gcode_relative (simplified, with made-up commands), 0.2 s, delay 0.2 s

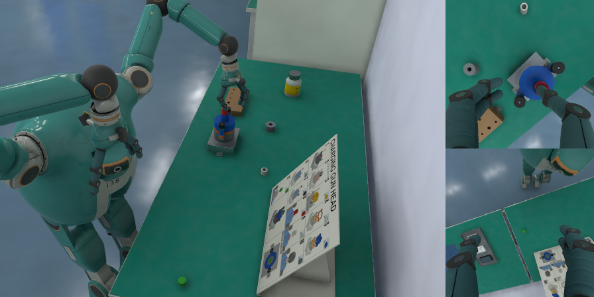R 322 -187 395, 0 0 -100, 0 100 0, 126, tips 0 -75 146, 12 74 147, -12 74 147. L 296 496 173, 17 -7 -98, -51 -86 -3, 55, tips 0 36 146, 12 -36 146, -12 -36 147. Base. Camera 867 -711 1067, -35 69 -64, 88 47 3

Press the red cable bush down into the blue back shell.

T2 G91 G1 X0.1 Y0.2 Z0.7 A1.7 B-1.3 C0.0 S55.9
